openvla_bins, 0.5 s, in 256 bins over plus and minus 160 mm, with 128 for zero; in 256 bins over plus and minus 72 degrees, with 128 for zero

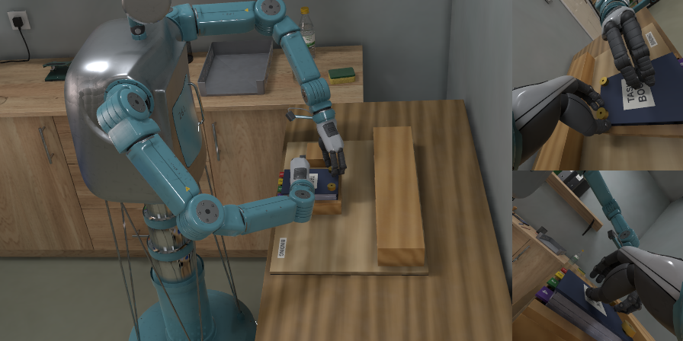R 126 14 2025, 15 15 98, 0 -99 15, 20, tips 15 30 125, 24 64 126, 6 65 125. L 218 -8 2054, 11 81 58, -41 -50 77, 31, tips 15 -24 124, 24 -70 126, 7 -70 125. Base. Camera 2138, -10 -81 -58

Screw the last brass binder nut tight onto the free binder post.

128 128 128 128 128 128 115 128 128 128 128 128 128 128 128 128 128 128 128 125 112 117 81 128 128 128 128 128 128 128 128 128 128 128 128
